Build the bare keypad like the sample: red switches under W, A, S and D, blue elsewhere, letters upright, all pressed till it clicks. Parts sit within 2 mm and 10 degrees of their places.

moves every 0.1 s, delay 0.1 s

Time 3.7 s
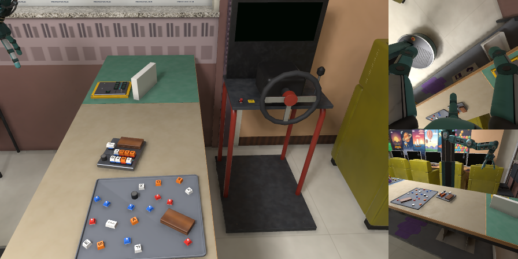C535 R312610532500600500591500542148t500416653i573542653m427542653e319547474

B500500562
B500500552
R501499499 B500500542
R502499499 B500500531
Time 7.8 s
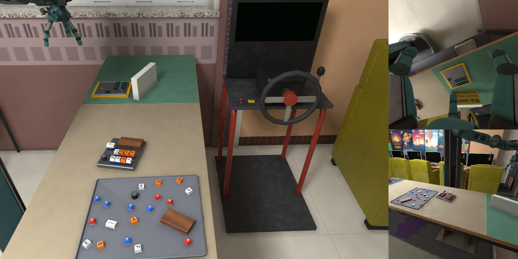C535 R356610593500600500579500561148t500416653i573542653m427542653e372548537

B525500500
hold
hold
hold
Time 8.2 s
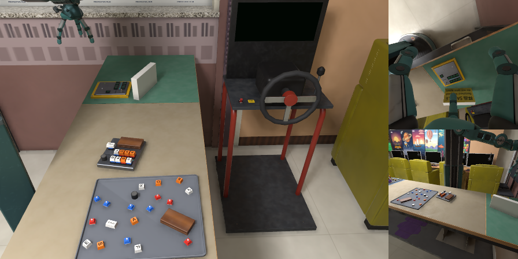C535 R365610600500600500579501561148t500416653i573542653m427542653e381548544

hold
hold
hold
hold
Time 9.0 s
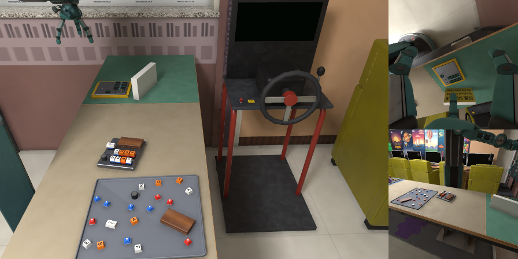C535 R364609599500600500579500561148t500416653i573542653m427542653e381548544

R518499524518505501500t500512500i490494500m510494500
R528500518519507501500t500510500i490495500m510495500
R535501511519509501500t500508500i491495500m509495500
R545503501517512500500t500505500i491495500m509495500
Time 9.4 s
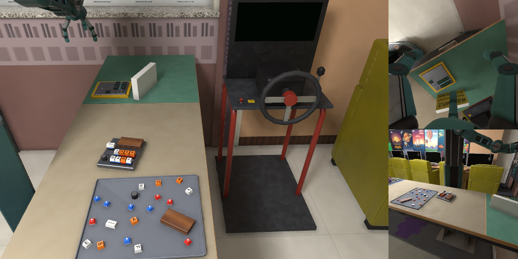C535 R370609608500598522583488555129t500427653i563536653m437536653e385560540

R555505490515515500500t500505500i491495500m509495500
R560508480512517500500t500506500i491495500m509495500
R559509474509517501500t500507500i491495500m509495500
R555510469506517501500t500508500i490494500m510494500
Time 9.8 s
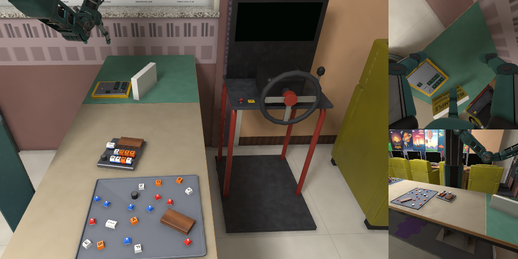C535 R388610607505591540590478537111t500434653i554531653m446531653e395580527

R553511464505517501500t500508500i490494500m510494500
R549511461503517501500t500508500i490494500m510494500
R547512458501518501500t500508500i490494500m510494500
R545512456500518502500t500508500i489494500m511494500
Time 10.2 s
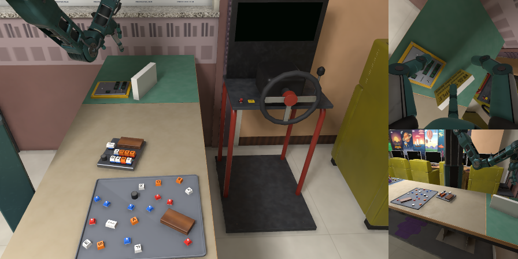C535 R413615591515587546597478509084t500444653i541524653m459524653e402592511

R543512453500518502500t500510500i489494500m511494500
R541511452500519502500t500512500i489494500m511494500
R539510450500520502500t500512500i489493500m511493500
R537509449499520503500t500513500i489493500m511493500
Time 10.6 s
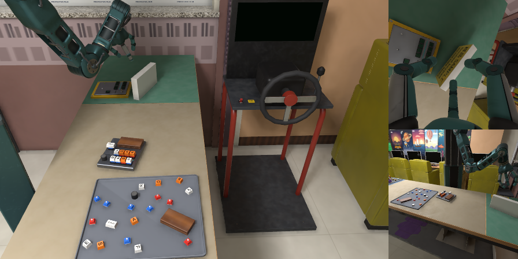C535 R429619574523588542597481487061t500454653i530517653m470517653e405600496

R535509447499520503500t500513499i494497499m506497499
R533509446499521503500t500513499i495497499m505497499
R530508444499522503500t500507500i498499499m502499499
R528506443499523503500t500506497i488493495m512493495
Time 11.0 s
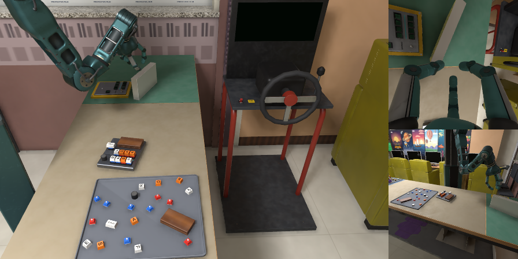C535 R445623550531589534589486457031t500472652i519511652m481511652e405605483

R526505442499523503500t500501500i499499500m501499500
R524503441499524503500t500501500i499500500m501500500
R522502440500525503500t500512496i489493493m511493493
R520501439500526503500t500500501i503502501m497502501
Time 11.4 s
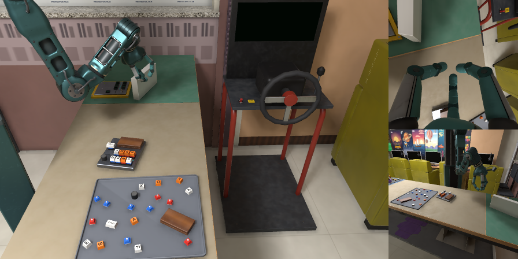C535 R456625525535591523571490431021t500477652i514508651m486508651e401608472

R518501439500526503500t500499501i501501501m499501501
R515501438500527503500t500506498i493496497m507496497
R513501437500528503500t500500501i504503502m496503502
R511500436501529503500t500504499i497498499m503498499
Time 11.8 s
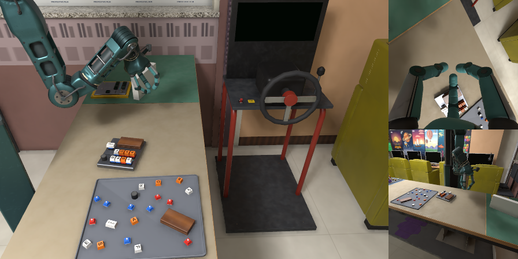C535 R463626500537592511542494410015t500481651i512507650m488507650e397609465

R508500436501530503500t500496503i509505504m491505504
R505500436501531504500
R502501436502531504500
R500501435502531504500t500499500
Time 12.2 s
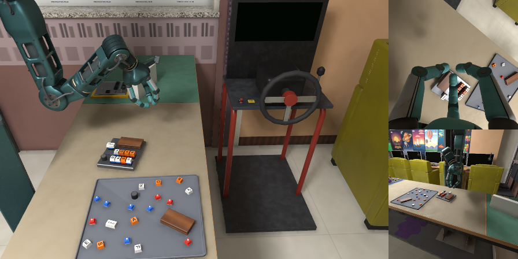C535 R465626474533594498502498400018t500481652i515508652m485508652e393610461

R498501435502532504500
R496500435503532504500
R494500435503532504500
R490501435504533505500
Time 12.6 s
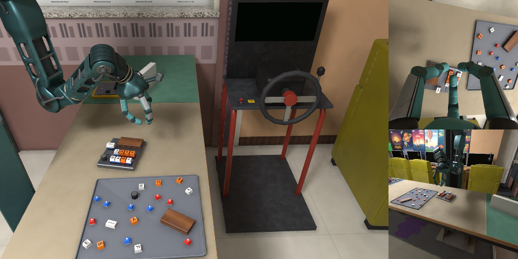C535 R464626447525596490459502409022t500481652i517510652m483510652e393610458

R487501436505533506500
R483501437507533507500
R481501437508533508500
R482501438508531508500
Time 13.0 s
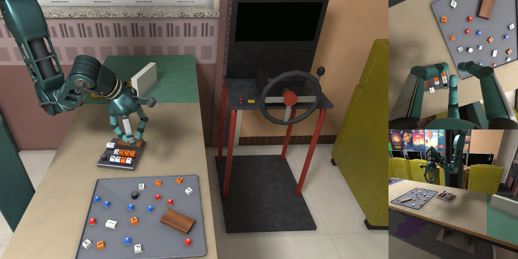C535 R457627421513599490423504436023t500480652i517510652m483510652e396609451

R485501439507527506500
R490500449504521504500
R493500461502515503500
R496500471501510502500
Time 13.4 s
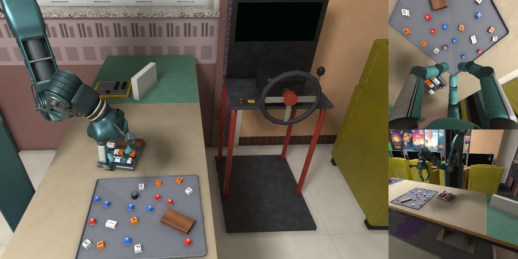C535 R450627398502600499405502470023t500480652i517510652m483510652e400606439

R497500477501507501500
R499499487500504500500
R500499495
hold
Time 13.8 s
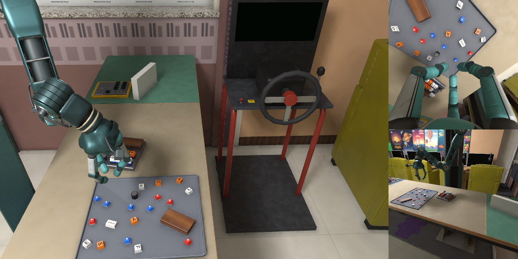C535 R448627389500600501402500481023t500480652i517510652m483510652e402604433

hold
hold
R507500488500500501500
R516501473
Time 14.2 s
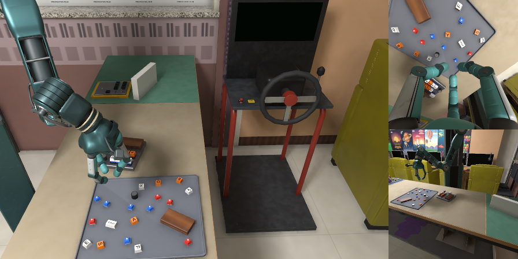C535 R448627388500600500402501481023t500480652i517510652m483510652e402604434

R525501457
R529505450
R525524457
R517544471
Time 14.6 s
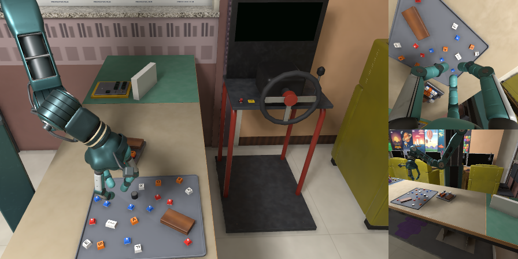C535 R457628373499600501402499481023t500480652i517510652m483510652e409597422

R507552486
R502546495
R500538499
R500529500
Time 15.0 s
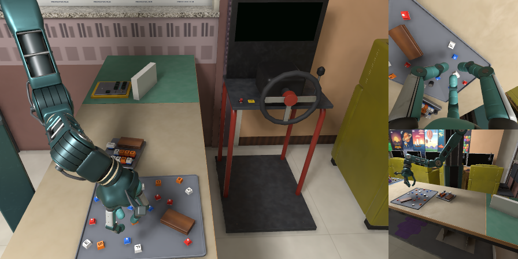C535 R461646365499600501402499481023t500480652i517510652m483510652e411594418

R500518500
R499510501
R499505501
R500503500
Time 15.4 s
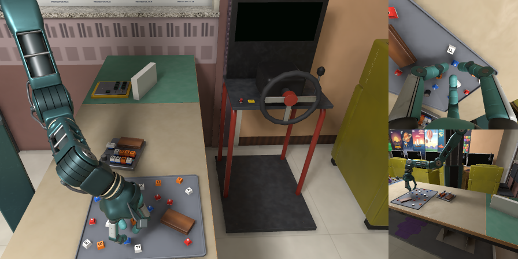C535 R461655365499600500402499481023t500480652i517510652m483510652e411594418

hold
hold
R500500500
hold
hold
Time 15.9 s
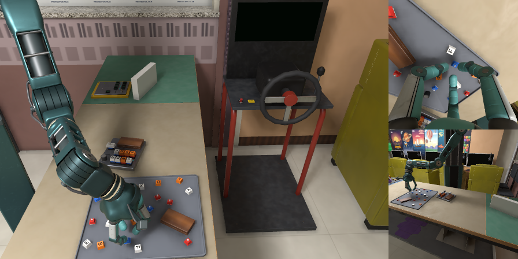C535 R461656365500600500402500481023t500480652i517510652m483510652e411594418

R501496500499499500500
R502492500499498500500
R502495500500498500500
R501502500
R500505500
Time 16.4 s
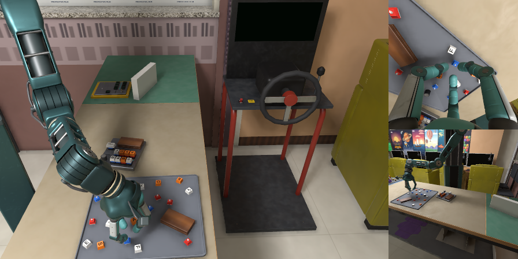C535 R462654365500600499402500479023t500480652i517510652m483510652e411594418

R500503500
hold
R500501500
hold
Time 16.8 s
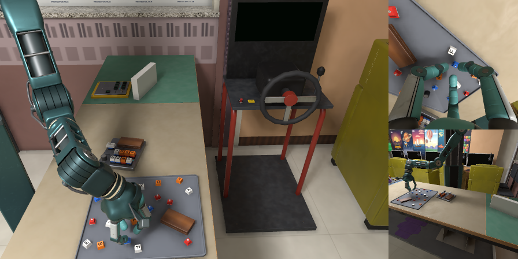C535 R462655365500600500402500479023t500480652i517510652m483510652e411594418

hold
hold
R499496500500499500500
R499493501
R500497501500499499500
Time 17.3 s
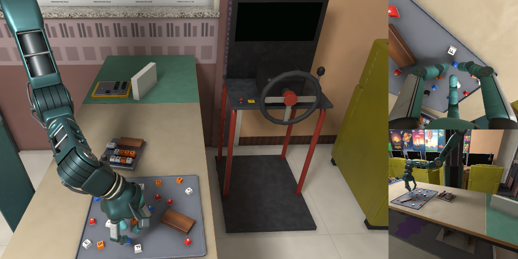C535 R462654365500600500402500478023t500480652i517510652m483510652e411594418

R500503501
R500505500
hold
R500501500
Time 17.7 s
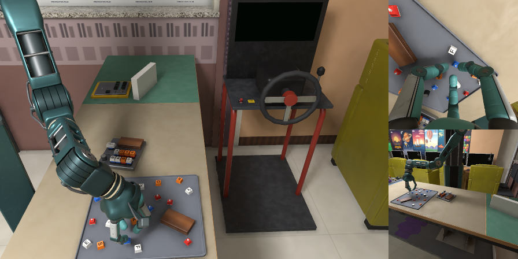C535 R462655365500600500402500478023t500480652i517510652m483510652e411594418

R500501500
hold
hold
hold
R500496500
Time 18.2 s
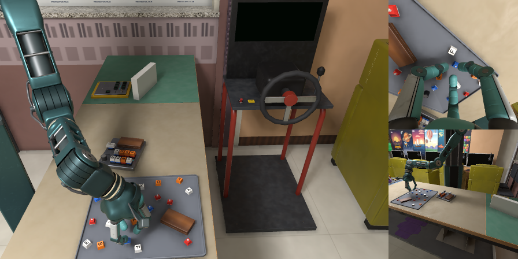C535 R462656365500600500402500478023t500480652i517510652m483510652e411594418

R500493500500501501500
R500496500
R500502500500501500500
R500504500
